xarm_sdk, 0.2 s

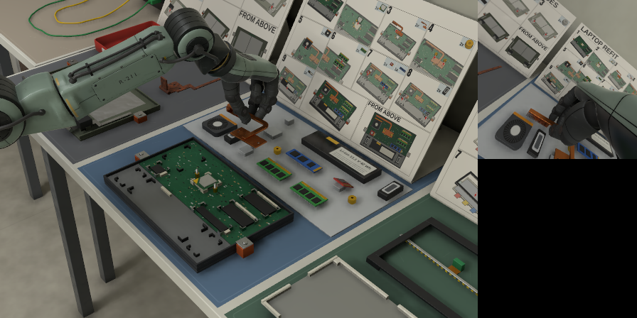R 677 116 54, 8 3 -100, 92 37 9, 5, tips 19 43 149, 31 67 151, 8 68 150, -14 52 68. Base. Camera 351 -1024 790, 21 79 -58, 96 -27 -3
arm.set_servo_cartesian([677.2, 115.5, 54.4, 175.0, 0.2, 112.0])
arm.set_gripper_position(40)
arm.move_thumb(19.4, 43.0, 148.8)
arm.move_index(31.2, 67.4, 150.8)
arm.move_middle(8.3, 67.7, 149.7)
arm.move_ring(-13.6, 51.7, 67.9)
base.move(0.0, 0.0, 0.0)

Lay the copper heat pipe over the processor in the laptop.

arm.set_servo_cartesian([640.5, 86.5, 53.2, 175.6, 0.2, 112.0])
arm.set_gripper_position(0)
arm.move_thumb(21.4, 59.9, 143.0)
arm.move_index(29.2, 58.9, 148.0)
arm.move_middle(7.6, 59.9, 145.9)
arm.move_ring(-13.6, 52.0, 67.9)
